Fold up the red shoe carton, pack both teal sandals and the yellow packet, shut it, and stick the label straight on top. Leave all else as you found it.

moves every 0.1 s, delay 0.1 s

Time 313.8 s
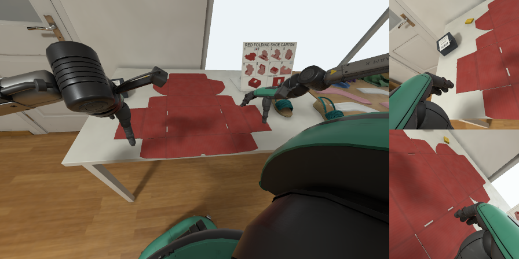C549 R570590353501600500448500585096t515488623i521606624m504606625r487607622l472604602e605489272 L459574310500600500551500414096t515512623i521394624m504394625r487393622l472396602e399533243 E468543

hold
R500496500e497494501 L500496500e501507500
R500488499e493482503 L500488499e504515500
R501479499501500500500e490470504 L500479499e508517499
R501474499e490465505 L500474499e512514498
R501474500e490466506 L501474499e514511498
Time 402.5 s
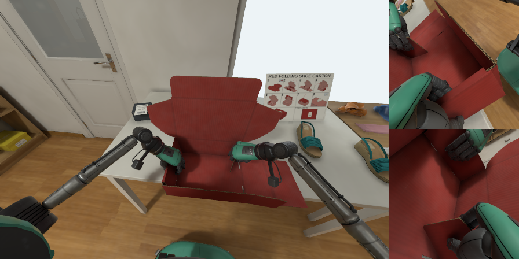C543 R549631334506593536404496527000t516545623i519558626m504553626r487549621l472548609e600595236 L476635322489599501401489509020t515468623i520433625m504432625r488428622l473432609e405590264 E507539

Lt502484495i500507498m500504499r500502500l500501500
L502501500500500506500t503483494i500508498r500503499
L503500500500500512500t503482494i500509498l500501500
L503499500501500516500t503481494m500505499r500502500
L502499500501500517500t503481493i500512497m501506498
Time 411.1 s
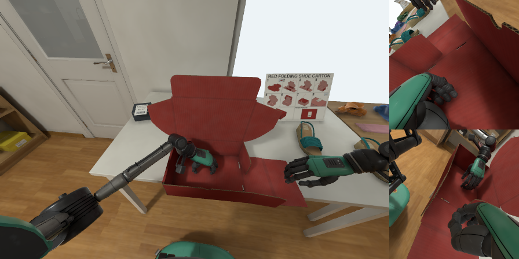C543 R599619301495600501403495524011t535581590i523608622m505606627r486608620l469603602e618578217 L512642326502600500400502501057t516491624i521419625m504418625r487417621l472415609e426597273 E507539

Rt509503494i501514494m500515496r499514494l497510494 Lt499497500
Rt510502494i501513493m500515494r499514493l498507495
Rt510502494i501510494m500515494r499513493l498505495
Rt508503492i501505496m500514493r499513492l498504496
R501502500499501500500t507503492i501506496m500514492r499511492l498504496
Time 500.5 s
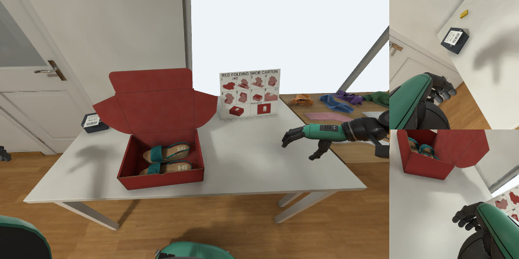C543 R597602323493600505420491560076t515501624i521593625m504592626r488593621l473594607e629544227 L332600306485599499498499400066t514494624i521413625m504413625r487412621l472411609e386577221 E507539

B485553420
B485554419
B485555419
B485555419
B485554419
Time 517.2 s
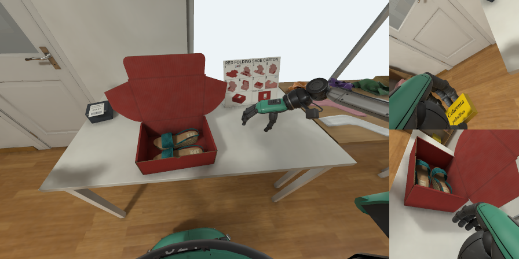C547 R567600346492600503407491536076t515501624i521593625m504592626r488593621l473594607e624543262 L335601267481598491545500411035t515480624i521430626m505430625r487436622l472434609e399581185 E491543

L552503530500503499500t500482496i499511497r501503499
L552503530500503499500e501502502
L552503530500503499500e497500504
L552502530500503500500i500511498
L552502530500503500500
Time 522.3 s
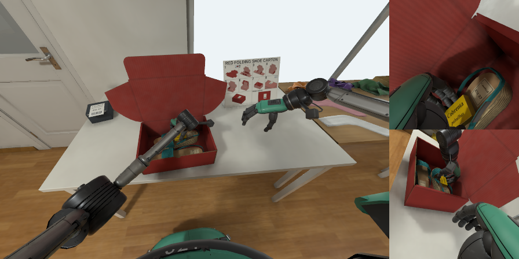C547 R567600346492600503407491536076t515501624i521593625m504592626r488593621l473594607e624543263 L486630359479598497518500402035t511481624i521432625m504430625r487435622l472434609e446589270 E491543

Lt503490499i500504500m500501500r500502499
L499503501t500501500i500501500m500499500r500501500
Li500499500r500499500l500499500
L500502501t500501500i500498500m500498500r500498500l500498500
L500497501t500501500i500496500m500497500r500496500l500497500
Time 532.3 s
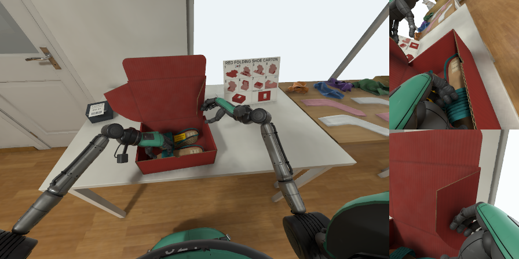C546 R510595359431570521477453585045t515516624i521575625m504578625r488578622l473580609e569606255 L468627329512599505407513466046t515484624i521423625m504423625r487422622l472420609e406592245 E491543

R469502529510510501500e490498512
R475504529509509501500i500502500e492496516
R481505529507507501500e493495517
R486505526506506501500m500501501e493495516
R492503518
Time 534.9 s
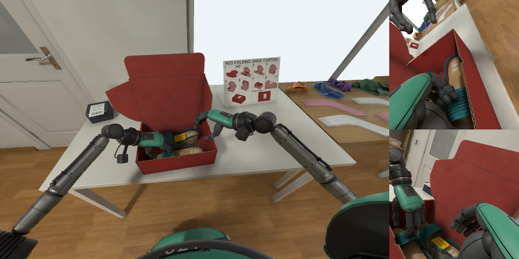C547 R510597335450586508437458565046t515516624i520577625m504577626r487578622l473580609e604589256 L468627328511599504407512466047t515484624i521420626m504423625r487422622l472420609e406592245 E491543

L499451502i500499500
L494446500499498499500i500504500
L482456499496493495500
L468471500493488491500
L460484501492486489500i500502499
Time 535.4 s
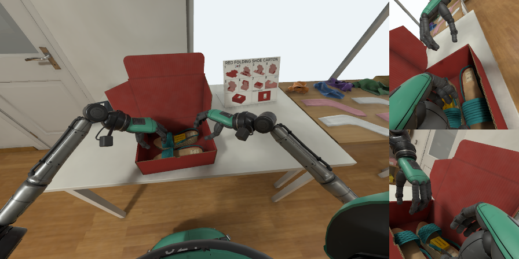C547 R510597335450586508437458565046t515516624i520577625m504577626r487578622l473580609e603589256 L461605328516599501411515457047t515484624i521422626m504423625r487422622l472420609e400586246 E491543

R498501500500498499500 L458489501492485489500i500501500
R490502499502493496500 L458491500492485489500
R481504498503487492500 L459492500491485489500
R476506497504484490500 L459492500492485489500
R476506498504484490500 L459492501492485489500
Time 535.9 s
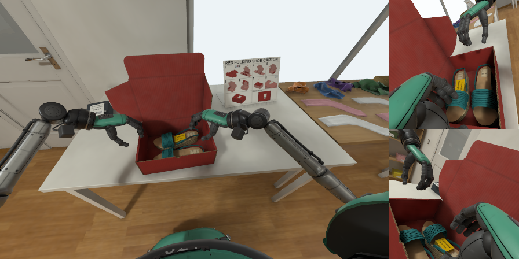C547 R504599334457590504424462553046t515516624i520577625m504577626r487578622l473580609e600589263 L441600328536593494429523433046t515484624i521422626m504423625r487422622l472420609e394584237 E491543

R476506498504484490500 L459492500492485489500
R476505497503484490500 L459492500492485489500
R476506496503483490500 L460492499492485489500
R476506496504483491500 L460492500492485489500
R476506497504484491500 L459492502492485489500
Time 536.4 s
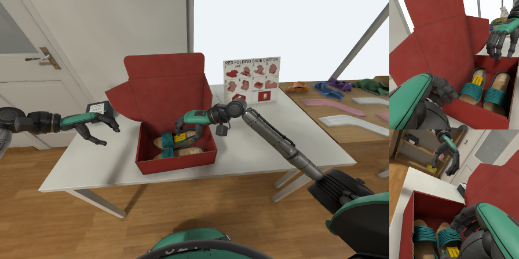C547 R493602332473596499407474527046t515516624i520577625m504577626r487578622l473580609e589588277 L421595328556583494455524414046t515484624i521422626m504423625r487422622l472420609e391582231 E491543

R476507497504484490500 L460492508492485489500
R476511497504484490500 L465494524494488492500
R477518497503485491500 L471497541496492494500
R485533499502490494500 L480500553497495497500
R493546500501495497500 L489501557
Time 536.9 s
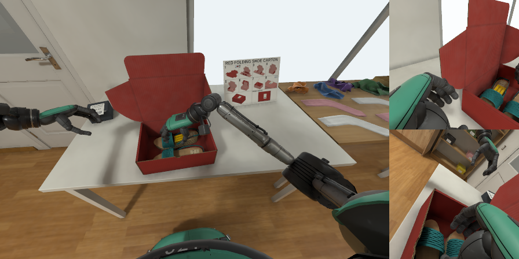C547 R482611331489599500401489501046t515516624i520577625m504577626r487578622l473580609e577586286 L405593342568573497474520405046t515484624i521423626m504423625r487422622l472420609e392578245 E491543

R499548499 L497502556
R500539499 L504501551
R500528499 L521501535
R500520499 L535500517
R500510500 L530502504
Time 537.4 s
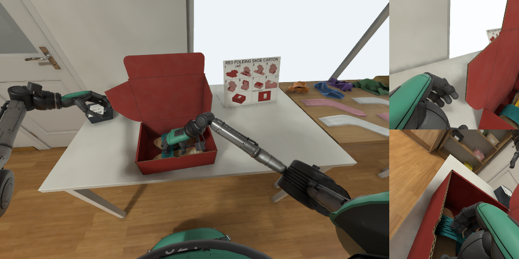C547 R481628331489599500401489500046t515516624i520577625m504577625r487578622l473580609e575590282 L410593363568574497475519405046t515484624i521423626m504423625r487422622l472420609e401570265 E491543

R502508499 L513500500501500501500
hold
L500501502
hold
hold
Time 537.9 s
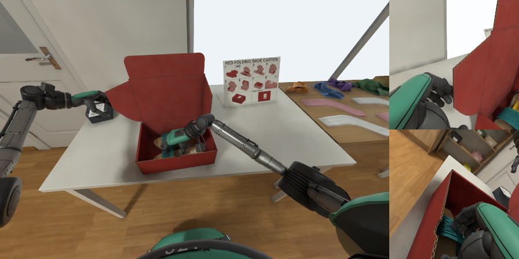C547 R481629331488599501401488500046t515516624i520577625m504577624r487578622l473580609e575591282 L414594363567574497475520405046t515484624i521423626m504423625r487422622l472420609e401572264 E491543

Rm500501502
L500500502
Rm500502503
hold
hold
Rm500502503 L504501488
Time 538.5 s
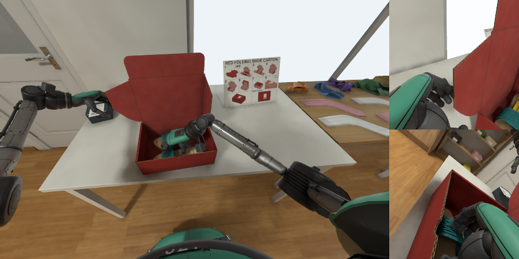C547 R481629331487599501401487500046t515516624i520577625m504577625r487578622l473580609e575591282 L414594363567574497475520405046t515484624i521423626m504423625r487422622l472420609e402572265 E491543

L508501476
L511502467
Rm500503503 L515501466
L523503467501498499500e489518457
L531503470504496500500
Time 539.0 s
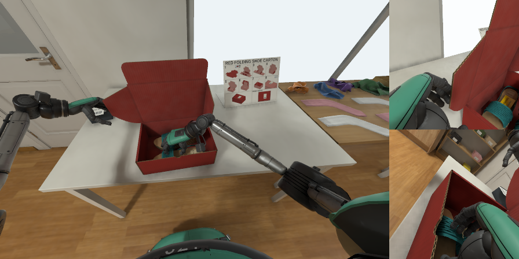C547 R481628331487599501401487500046t515516624i520577625m504577625r487578622l473580609e575591282 L420594349567574499476520405047t515484624i521421626m504423625r487422622l472420609e396582246 E491543

R502508499 L540502476507492500500i500502499
Rm499503502 L547501484510488501500i501503499
L550501494512486501500
L549501502514486501500
L547501513514486501500
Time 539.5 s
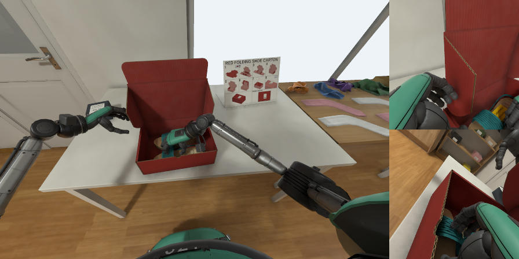C546 R481629331487599501401487500047t515516624i520577625m504579626r487578622l473580609e575591282 L442595343563574526496537407045t515484624i521424625m504423625r487422622l472420609e399591228 E491543

L543502522514485501500i501500501e538529503
L536502531513486502500i501499501e547530512
Rm501500501 L528503535512487502500i501498501
Rm501499501 L520503537511489502500i500497501
L514504535509491502500
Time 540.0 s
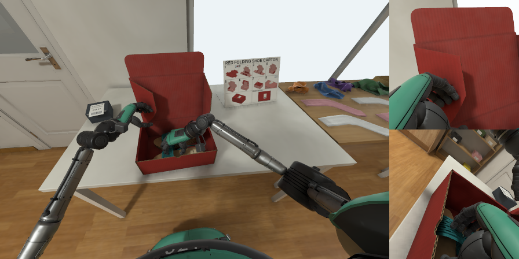C547 R481629331487599501401487500048t515516624i520577625m504580626r487578622l473580609e575591282 L457595357552566554515556418045t515484624i522424626m504424625r487422622l472420609e419603232 E491543

Rm500497500 L509504533507492503500i499499500
L506505530505494502500
Rm500496500 L503504519503496501500m500498500
L500502506501499501500m500499500
Rm501495500 L496500483497504500500
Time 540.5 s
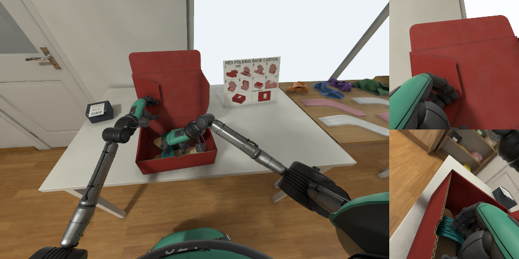C547 R481629331487599501401487500047t515516624i520577625m504580625r487578622l473580609e575591282 L459597368545562564521562425046t515484624i521423626m504423625r487425621l472420609e429605239 E491543

Ri501500500 L491499464493508499500r500496501
Ri501500501m501494501 L485499454490510498500r500496501
L480498455488512497500r500499500
Rm500493500 L472497464487514497500r500501500
L465497474487515498500e445464490
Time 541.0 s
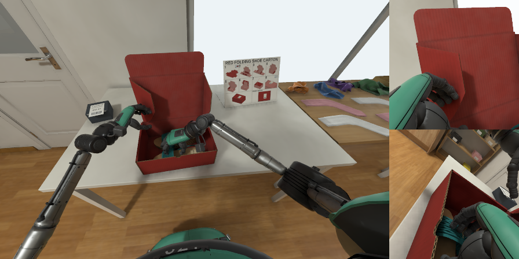C547 R481629331487599501401487500047t515516624i521577626m504579626r487578622l473580609e575591282 L452596348556569545509549413046t515484624i521423626m504422625r487421622l472420609e407598226 E491543

L459497483486515498500e456465498
L456496489486515498500e469471506
Rm501493499 L453495497487515498500
Ri499500499 L455495503489514499500
L471496505493510499500
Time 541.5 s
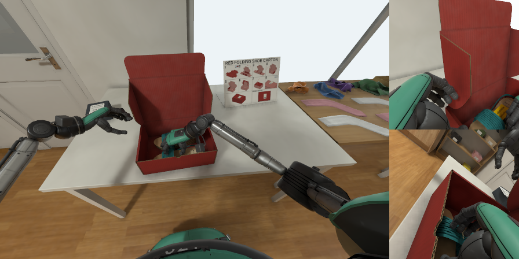C547 R481629331487599501401487500047t515516624i521577626m504579625r487578622l473580609e575591282 L431595342566574514487529405046t515484624i521423626m504422625r487422622l472420609e393585231 E491543

Rm501492500 L488498502
L499500500
hold
hold
Rm500492499
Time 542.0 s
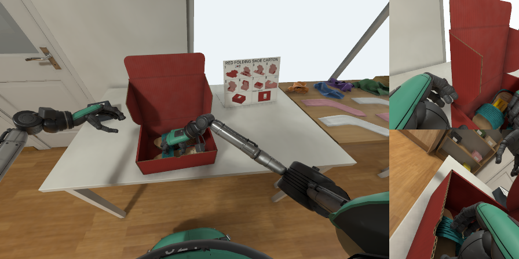C547 R481629331487599501401487500047t515516624i520577625m504579626r487578622l473580609e575591282 L428594342567574509483527405046t515484624i521423626m504422625r487422622l472420609e393583233 E491543

R503503499m500491499 L498498503
R504484499 L486487512500501501500
R504461499 L475475522501502502500
R501443501500501499500m500499500 L478470527503505506500
R499441502500503500500m500505500 L489475527504509511500
R499445505502508502500m500507500 L497479526506512514500
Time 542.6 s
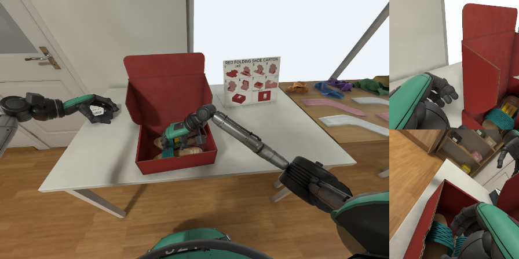C547 R482613331489599501401489501043t515516624i520577625m504571625r487578622l473580609e576586286 L420585350563577508477528407046t515484624i521423626m504422625r487422622l472420609e393577247 E491543

R498451507503513504500m500505500 L501482524506513514500
R498458509504517505500 L503483523507512514500
R497465510504518505500 L503483523507512514500
R497468511504518506500 L502483523507512514500
R496469510504518506500 L505484522506512513500
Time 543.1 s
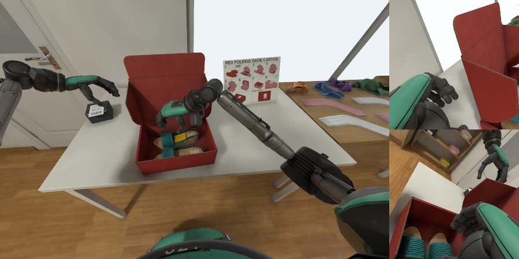C547 R480591336483598510405481525046t515516624i520577625m504577625r487578622l473580609e577583289 L420577363544590505450529419046t515484624i521423626m504422625r487422622l472420609e398565266 E491543

R497469510504519505500 L517486521505510512500
R497469510504519505500 L527489518504508509500
R497469510505519505500 L522494511503504505500
R496468510505519506500 L509497504501501502500
R495468510505519505500
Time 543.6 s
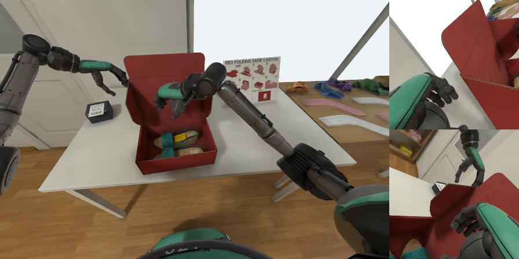C547 R478575341479595523420470552046t515516624i520577625m504577625r487578622l473580609e572581291 L427572371530595506435526429046t515484624i521423626m504422625r487422622l472420609e404558274 E491543

R494469510504519505500
R495470510504519505500
R496469510505518505500
R496468510505518505500
R496469510505519505500
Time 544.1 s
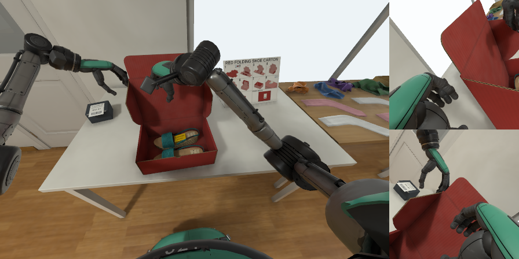C547 R476559347480591537444458572046t515516624i520577625m504577625r487578622l473580609e562577296 L427572371530595506435525428046t515484624i521423626m504422625r487422622l472420609e405558274 E491543

R495470510505519505500
R495469510505519505500e483474515
R494469513504518505500e490463519 L500500500
R494472519504517505500e493458519
R493482531503512503500e495466514
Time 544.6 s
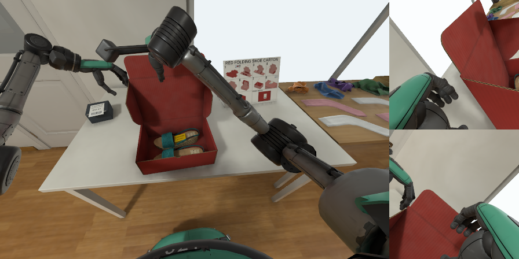C547 R474543354487586549474449582046t515516624i520577625m504577625r487578622l473580609e554563304 L427572371530595506435525428046t515484624i521423626m504422625r487422622l472420609e405558274 E491543

R493493541e494478508
R492500546e492487503
R492501543500500501500e490492501
R495501528501500501500e494495501
hold
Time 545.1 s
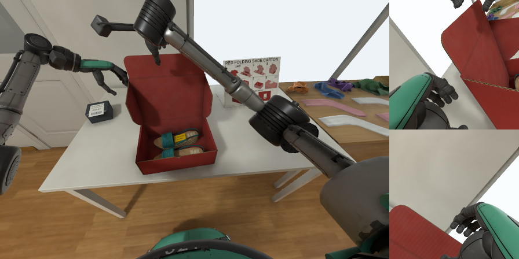C547 R470540374489585552483447583046t515516624i520577625m504577625r487578622l473580609e550555306 L427572371530595506435525428046t515484624i521423626m504422625r487422622l472420609e405558274 E491543

hold
hold
hold
hold
hold
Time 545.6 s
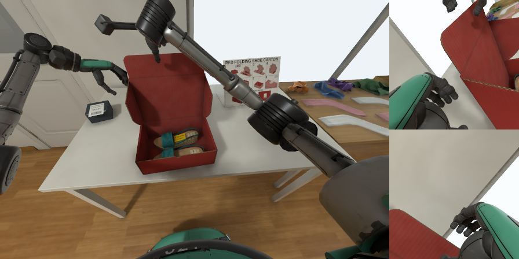C547 R470540375489584553483446582046t515516624i520577625m504577625r487578622l473580609e550555306 L427572371530595506435525428046t515484624i521423626m504422625r487422622l472420609e405558274 E491543

hold
R500500499
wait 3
R499506504496500499500
R499513507492500498500
R499522506
R499527502
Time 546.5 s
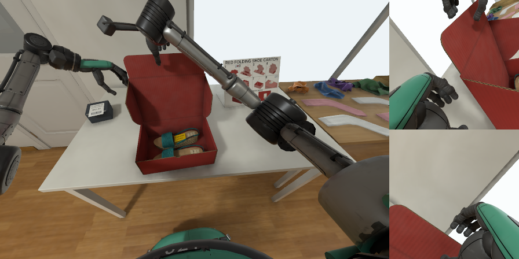C547 R470545377490588546482453586046t515516624i520577625m504577625r487578622l473580609e549555306 L427572371530595506435525428046t515484624i521423626m504422625r487422622l472420609e405558274 E491543

R501525499506500501500
R501517497513500503500
R502511496517500504500
R501507496519500505500
R501505496520500505500
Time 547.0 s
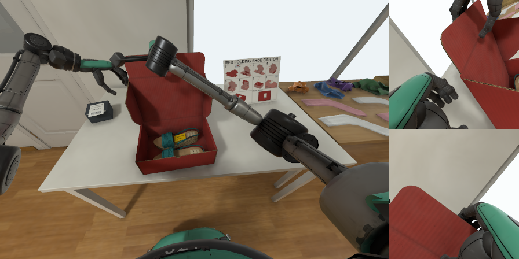C547 R470553377486576564485435574046t515516624i520577625m504577625r487578622l473580609e555566303 L427572371530595506435525428046t515484624i521423626m504422625r487422622l472420609e404558274 E491543

R500506496520500504500e514515492
R500506496519500504500
R501505495519500504500
R501506495520500504500
R501506496520501505500l499498501
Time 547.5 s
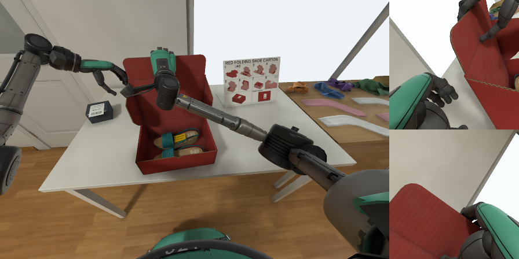C547 R470554375482549585489413548047t515515624i520577625m504577625r487578622l473582609e561574299 L427572371530595506435525428046t515484624i521423626m504422625r487422622l472420609e404558275 E491543

R501508495520501505500t500501500l499497501
R501510494519501505500l500495501e504510493
R502514492517500504500t501502500
R503517490514500504500t501502501l501492501
R503522487l501491501
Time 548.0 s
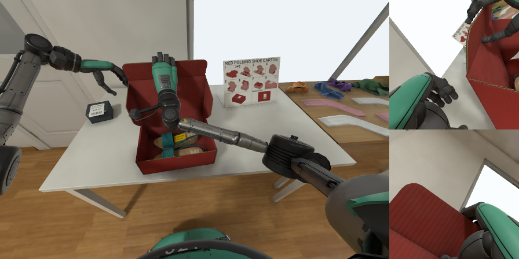C546 R471555371479522595494402521046t515516624i520578625m504577625r487578622l472585608e563578297 L427572371530595507435525428046t515484624i521423626m504422625r487422622l472420609e404558275 E491543

R503525487l500489501
R503524488496500501500t500499500i501499501
R503521489491500500500l500491501
R504516491486499498500
R504512494483498497500l500495501e510500499
